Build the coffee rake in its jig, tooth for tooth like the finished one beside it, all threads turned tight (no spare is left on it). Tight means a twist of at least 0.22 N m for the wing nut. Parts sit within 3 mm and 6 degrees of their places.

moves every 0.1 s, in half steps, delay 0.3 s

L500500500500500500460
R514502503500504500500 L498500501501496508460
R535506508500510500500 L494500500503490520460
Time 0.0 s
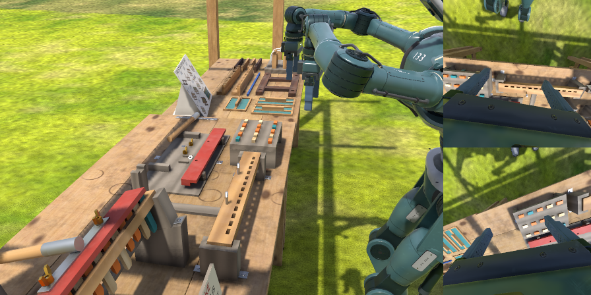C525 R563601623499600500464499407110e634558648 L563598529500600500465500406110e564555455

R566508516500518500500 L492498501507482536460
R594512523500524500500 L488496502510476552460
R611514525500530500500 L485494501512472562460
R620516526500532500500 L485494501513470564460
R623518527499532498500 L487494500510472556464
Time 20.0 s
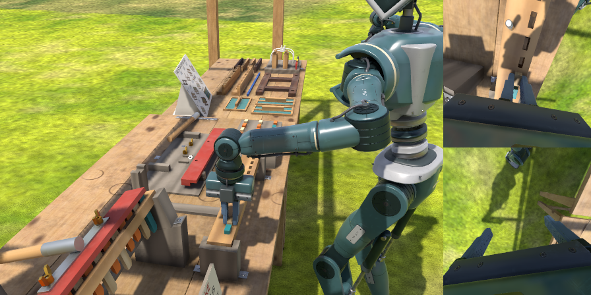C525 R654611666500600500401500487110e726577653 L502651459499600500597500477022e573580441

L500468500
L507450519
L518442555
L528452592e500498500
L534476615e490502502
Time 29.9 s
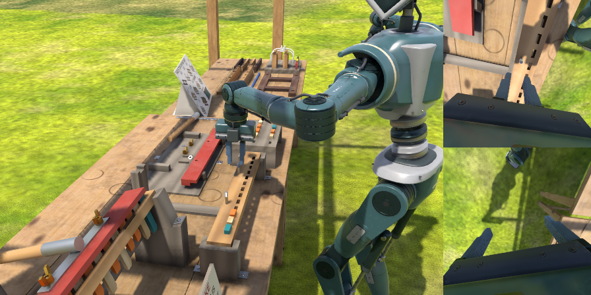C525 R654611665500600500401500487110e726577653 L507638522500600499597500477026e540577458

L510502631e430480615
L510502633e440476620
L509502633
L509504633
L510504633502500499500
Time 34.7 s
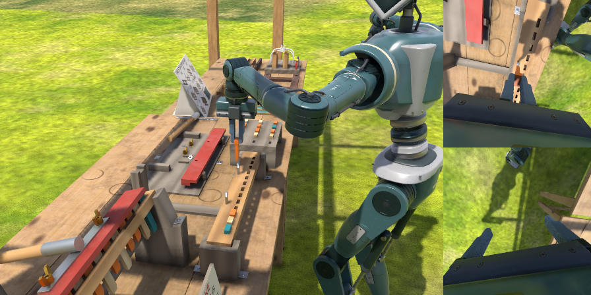C525 R654611666500600500401500487110e726577653 L508623514500600501597500477013e551582451

L491522371
L494538402
L496552448
L498548482
L499524496
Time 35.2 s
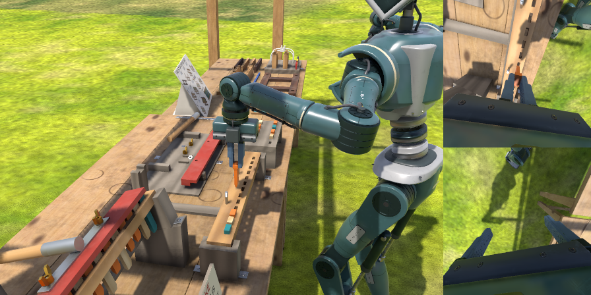C525 R655611665500600500401500487110e726577653 L506626479500600501597500477013e571582442

hold
hold
L499506503
L498512505
L500520504
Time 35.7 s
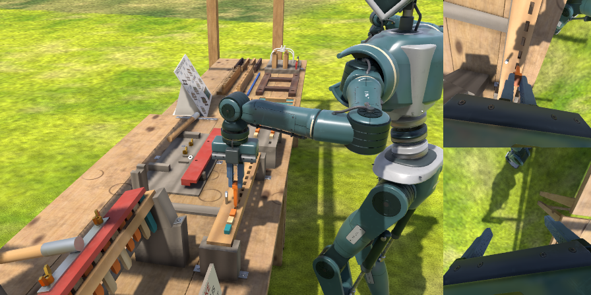C525 R654611666500600500401500487110e726577653 L506634475500600500597500477013e572582441

L501526502498500501500
L500544500e499510503
L498558501
L497562499
L499554498
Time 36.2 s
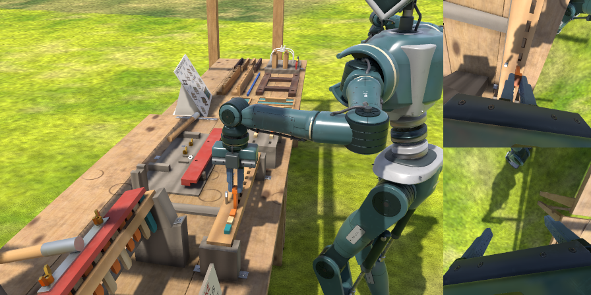C525 R655611666500600500401500487110e726577653 L505640476500600499597500477013e572582442

L500530500
hold
hold
hold
L500502500499500498513
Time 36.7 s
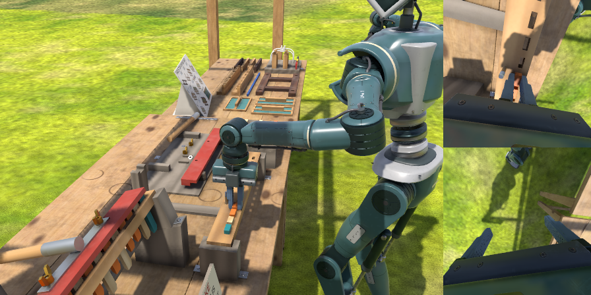C525 R655611666500600500401500487110e727576653 L505651475500600500597500477013e571583442

hold
hold
hold
L500488500
L500472500
L501452502e508504497
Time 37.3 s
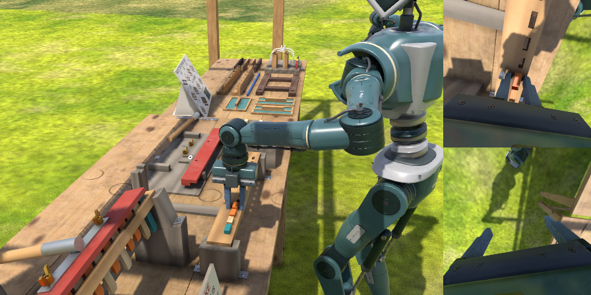C525 R654611666500600500401500487110e727576653 L505651475500600499597499477026e570582442

L501432502e508504497
L505426519
L511436553
L516460590500500500500
L519486616e447496517
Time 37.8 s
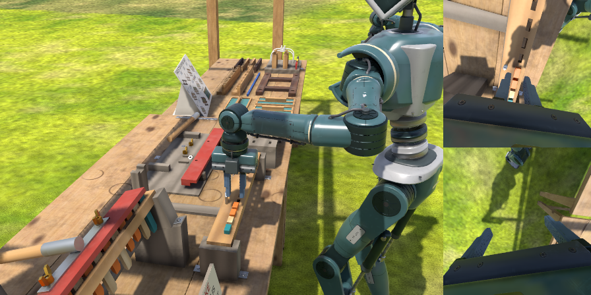C525 R654611665500600500401500487110e726577653 L506638477500600499597500477026e571582442

L521504627e432494525
L523510632e421488533
L523510632e412486545
L524510630
L522508630
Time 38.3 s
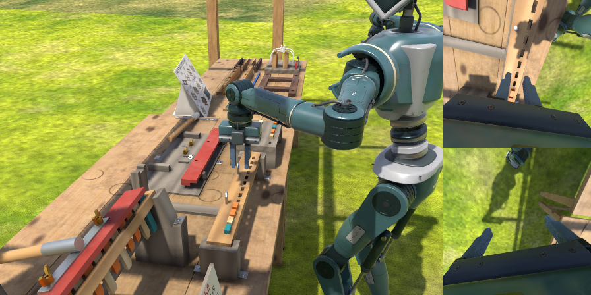C525 R654611665500600500401500487110e726577653 L512634510500600499597500477026e556580447

L523510632
L524510634
L525510631504498499500
L524508630e428480616
L522508630
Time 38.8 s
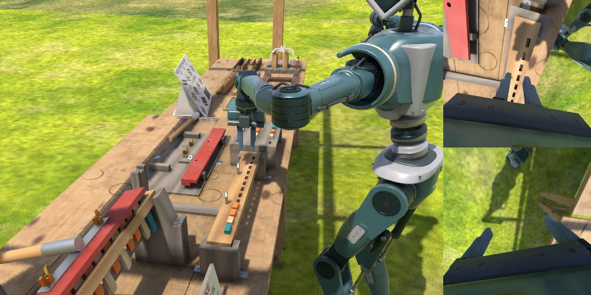C525 R654611666500600500401500487110e726577653 L518636544500600499597500477026e531575468

L522506630
L525508631
L524510630
L523514626
L518524602
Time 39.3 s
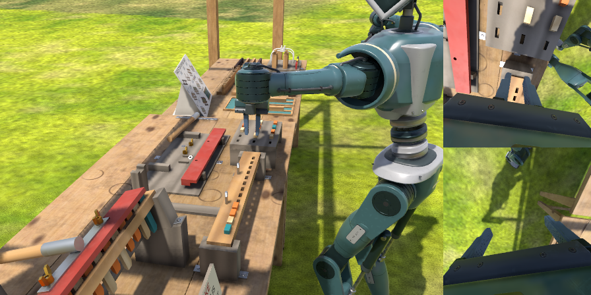C525 R654611666500600500401500487110e726577653 L524639578500600500598499478026e516571502

L510538562e502510563
L504538528502500499500e501512532
hold
L498504501
hold
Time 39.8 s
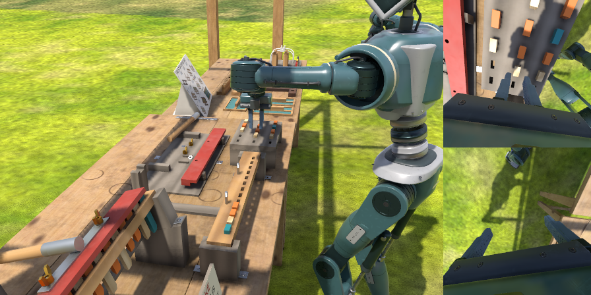C525 R654611666500600500401500487110e726577653 L528646597501600500598499478026e514574525

hold
L497512499
L497524499501502502500
L499532498
L500528500500500500482
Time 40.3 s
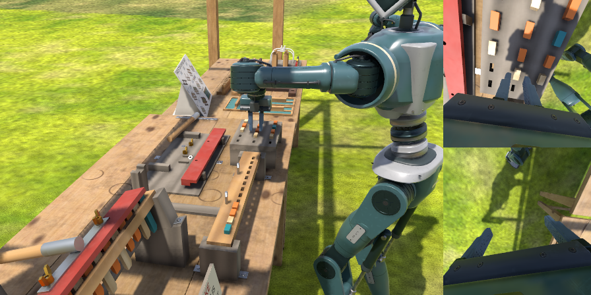C525 R655611666500600500401500487110e727576653 L528647597501600500598499478026e514575525

L500518500500500500500
hold
hold
L500496500
L500476500500500500495
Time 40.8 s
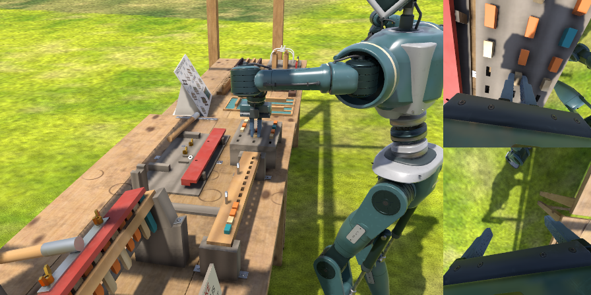C525 R654611666500600500401500487110e727576653 L527653596500600500597500477013e515577526

L500448500
L500420500
L500404500
L500398500
L499402492
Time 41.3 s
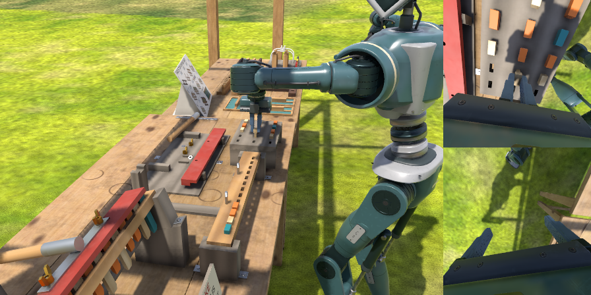C525 R654611666500600500401500487110e727576653 L527643597500600501597500477013e514573524

L494416460e504458458
L487438424
L480464388
L476488372
L476500364
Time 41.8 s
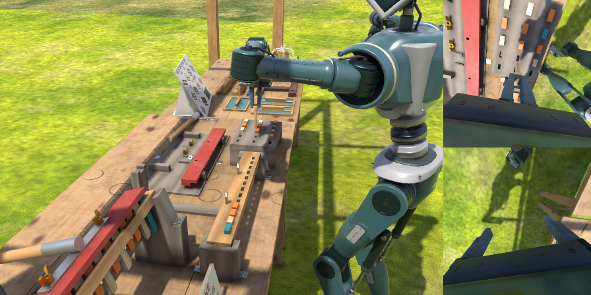C525 R655612666500600499401500487110e726577653 L526620589500600501597500477013e515563514

L475502362
L475502362498500501500
L474502360
L475502362
L474502360
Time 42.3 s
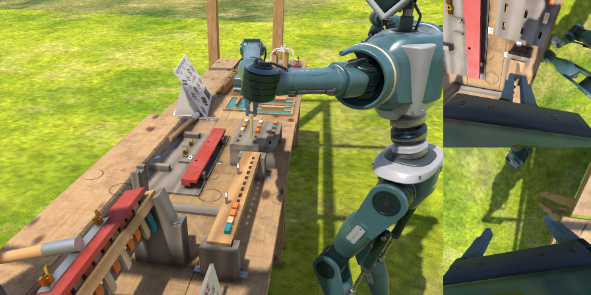C525 R654611666500600500401500487110e726577653 L520618554500600501597500477013e524569479

L474504360
L475504362e596542426
L475510362
L476516364e589522452
L476522364e584496461
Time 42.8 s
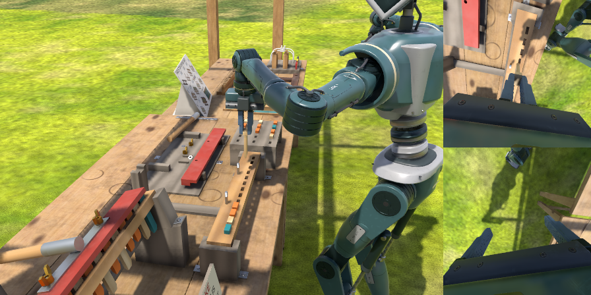C525 R654611666500600500401500487110e726577653 L513618518500600501597500477013e548579453

L476526370e576488468
L484536410
L491546452
L496534482
L498514494498500501500
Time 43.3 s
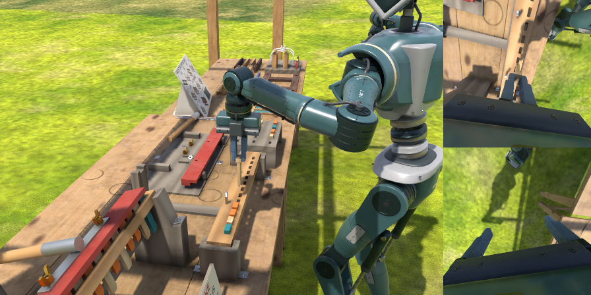C525 R655611665500600500401500487110e726577653 L508624486500600501597500477013e568581443

hold
hold
L498504501
L498510501
L500520500
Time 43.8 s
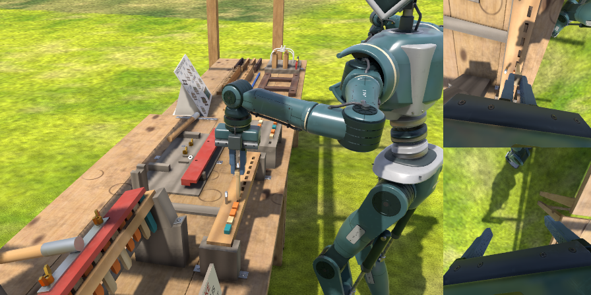C525 R654611666500600500401500487110e726577653 L507629483500600500597500477013e569581442

L500530500
L499554498e502502499
L499576498e500504500
L500582500e496504501
L500574500e494504502
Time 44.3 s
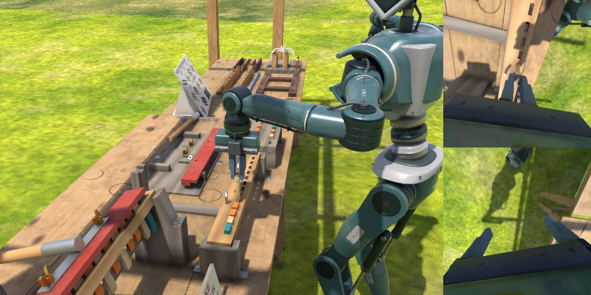C525 R655611666500600500401500487110e726577653 L507636483500600500597500477013e570580442

L500546500
hold
hold
hold
L500502500500500500513
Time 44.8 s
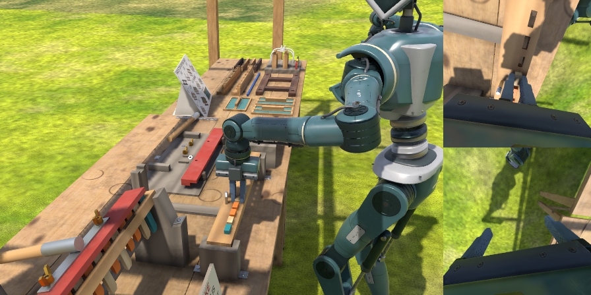C525 R655611666500600500401500487110e726577653 L507651483500600500597500477013e568581443

hold
hold
hold
L500496500
L498484501
L500468504
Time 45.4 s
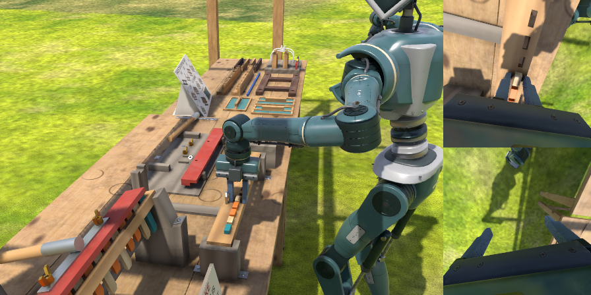C525 R654611665500600500401500487110e726577653 L507651483500600500597500477026e568581443

L504440522
L510422545e487500505
L517440586e461500514
L521476620e434494524
L523500637e412488539
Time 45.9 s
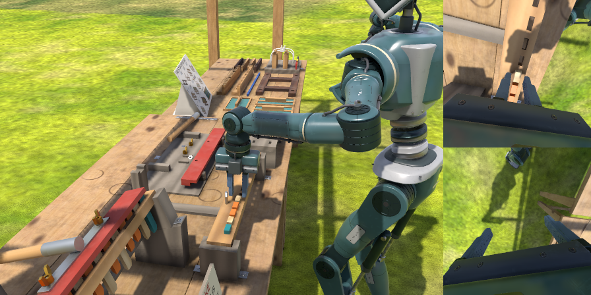C525 R654611665500600500401500487110e726577653 L508642486500600500597500477026e568581443

L524504640e402486551
L526504642
L526504640
L526504640
L525504638502498499500
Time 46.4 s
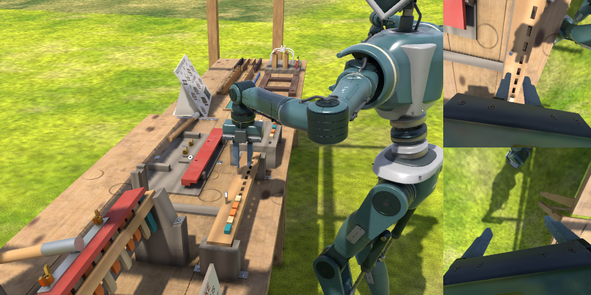C525 R654611665500600500401500487110e726577653 L514637522500600499597500477026e545578454

L524504640e413480624
L523504638e425482632
L525504638e440482637
L526504640
L526504640502500499500
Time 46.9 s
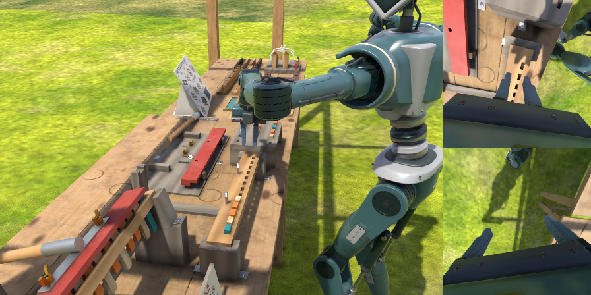C525 R654611666500600500401500487110e726577653 L520638555500600499597500478026e521573484

L526504640
L525506638
L524510628
L517528592
L508540550
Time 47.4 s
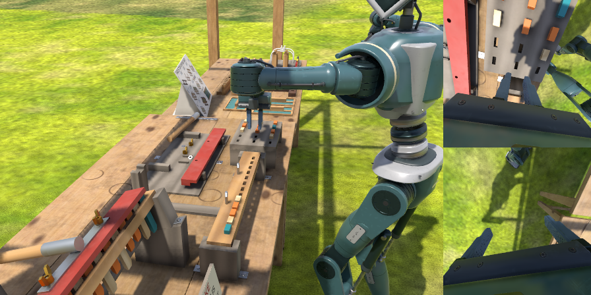C525 R654611666500600500401500487110e726576653 L527640591500600499598500478026e514572522

L500532517
hold
hold
hold
hold
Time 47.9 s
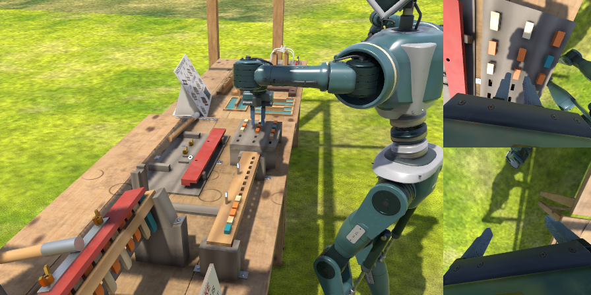C525 R654611665500600500401500487110e726576653 L530646608500600500598500478026e517576536

hold
L498512501e500496504
L498526501e501504504
L500532500
L499528498499500498481
L500518500
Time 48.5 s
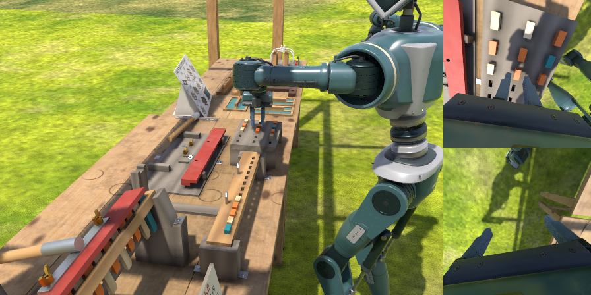C525 R655611665500600500401500487110e726577653 L530649608500600500597500478026e517576536

hold
hold
L498498501
L498482501
L498460501
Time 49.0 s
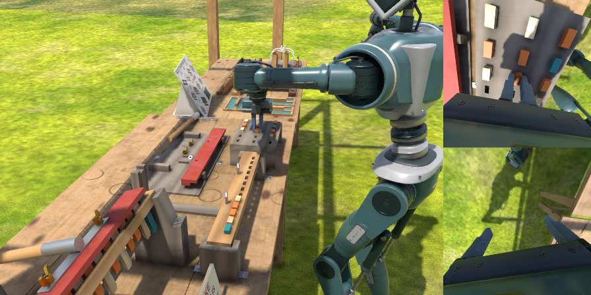C525 R655611665500600500401500487110e726577653 L530653608501600500597499478013e517578537

L499434498
L499418498
L500412500
L500416494
L494426460
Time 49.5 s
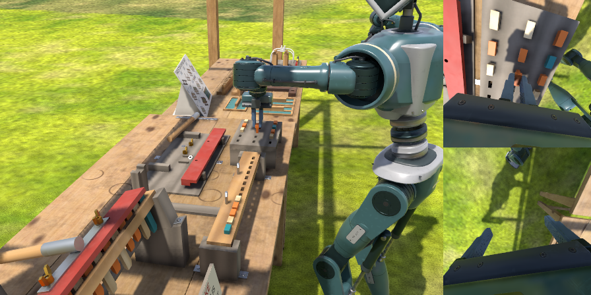C525 R654611666500600500401500487110e726577653 L530643608501600500598499478013e516573535

L486440420
L480466388500500500500
L475488369e500496366
L474500358
L475502356
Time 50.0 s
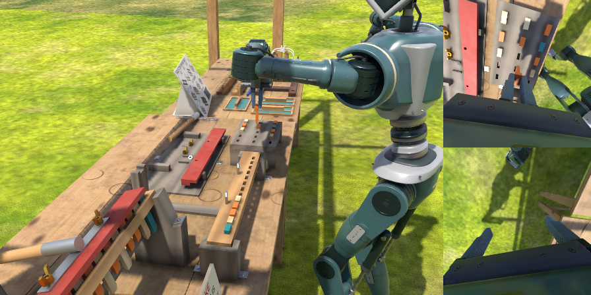C525 R654611666500600500401500487110e726577653 L528624597500600500598500478013e515566519

L475502358
L474502360498500501500
L476502360
L475500358
L474500358
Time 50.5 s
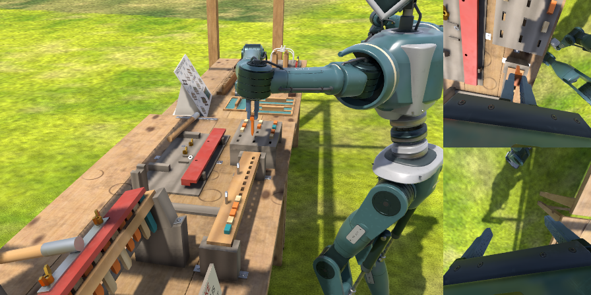C525 R654611665500600500401500487110e726577653 L521623560500600501598500478013e523570481

L473502357
L476506360e604538417
L476512360
L475520362
L476530370
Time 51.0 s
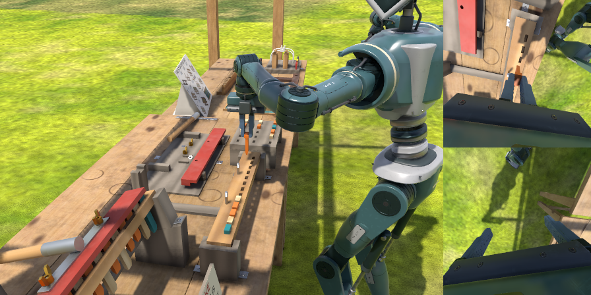C525 R654611666500600500401500487110e726577653 L515623523500600500598500478013e547579453

L483542408e559516476
L490550450
L495536481
hold
hold
